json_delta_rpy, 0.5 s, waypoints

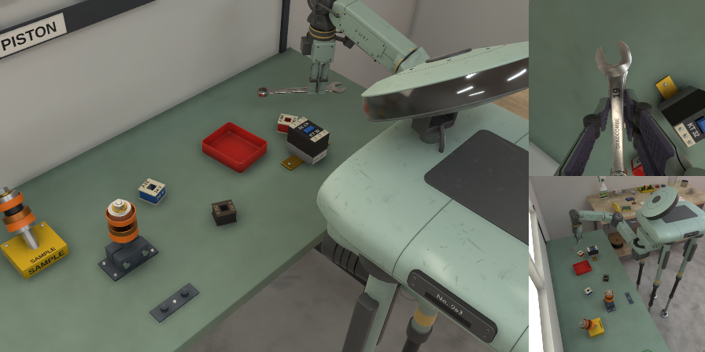R 650 -356 109, 1 -1 -100, -80 60 -1, 21. Base. Camera -133 660 978, 50 -53 -69, -70 -71 4

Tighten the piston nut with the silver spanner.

{"arm": {"position": {"x": -34.5, "y": 115.3, "z": 20.2}, "rotation": {"roll": 0.3, "pitch": 0.1, "yaw": 34.6}, "grip": 0.08}}
